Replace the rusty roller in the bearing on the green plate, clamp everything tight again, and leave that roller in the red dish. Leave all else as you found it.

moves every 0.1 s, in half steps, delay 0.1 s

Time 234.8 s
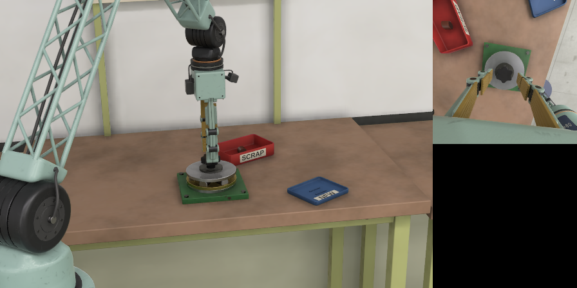C521 R489688727500600500516500401076e446523649

R486448475
R491472484
hold
hold
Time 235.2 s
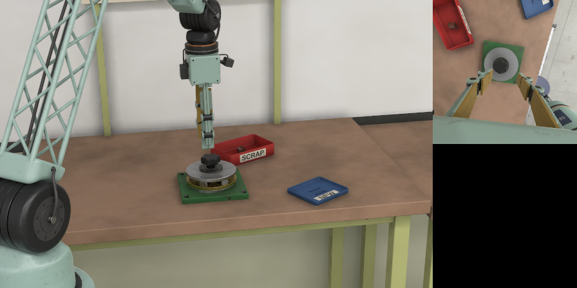C521 R486675721501600500516500401076e441517641

hold
hold
hold
hold
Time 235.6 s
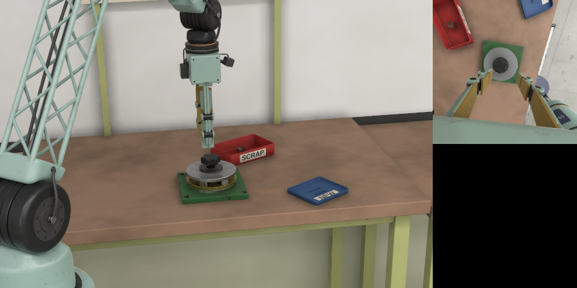C521 R486675721500600500516500401076e441517641

hold
hold
hold
hold
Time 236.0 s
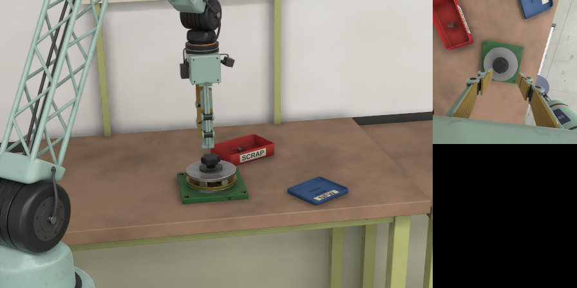C521 R486675722500600500516500401076e441517641

hold
hold
hold
hold
